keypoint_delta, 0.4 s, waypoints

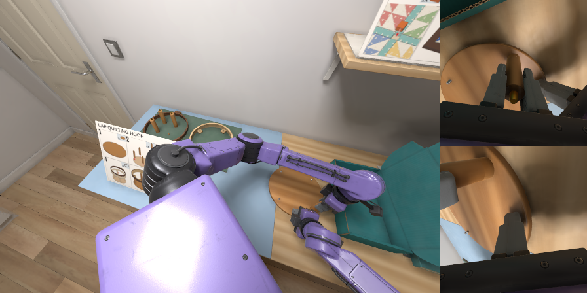R 319 655 143, 17 81 56, -24 58 -78, 0. L 400 600 157, 1 100 0, -74 0 -67, 24. Base. Head 58 54. Camera 1532, 0 80 59, 100 0 0

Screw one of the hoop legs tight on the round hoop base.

R501503500500500503498505495 L500498500493500494509500508 E500500
